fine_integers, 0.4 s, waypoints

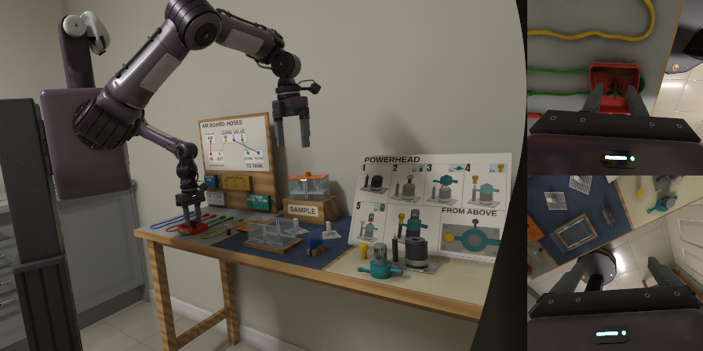R 535 -288 346, 0 0 -100, 0 -100 0, 110. L 396 255 43, 0 0 -100, -95 -30 0, 40. Base. Camera -26 -1108 412, 48 86 -15, 86 -50 -10
53510,-28806,34601,31415,7,-29,11000,39648,25495,4349,25307,-18555,-22,4026,0,0,0

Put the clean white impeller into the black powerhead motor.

53502,-28799,34609,31415,6,-19,11000,40054,24789,10930,23980,-20319,53,4026,17,-11,0
